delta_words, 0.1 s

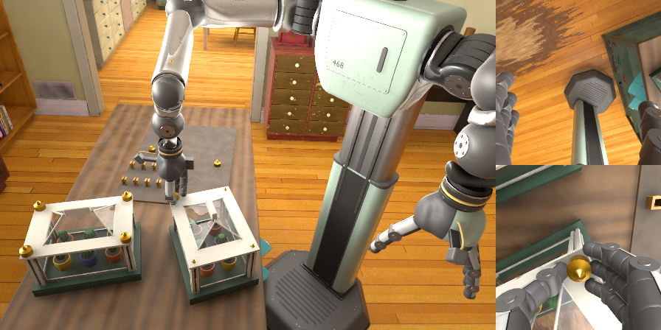R -160 678 721, 0 100 2, 3 -2 100, 20, tips 0 -19 145, 23 14 146, 0 19 147, -23 13 146. L 321 470 364, 1 100 0, -91 0 41, 126, tips 0 76 145, 23 -74 147, 0 -74 147, -23 -74 147. Base. Camera 847, 4 61 79, 100 -6 0

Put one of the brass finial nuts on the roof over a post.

R left 1 down 1 cw 27 close 15t500503499i500501500m500493498r500500500 L right 0 B500500500
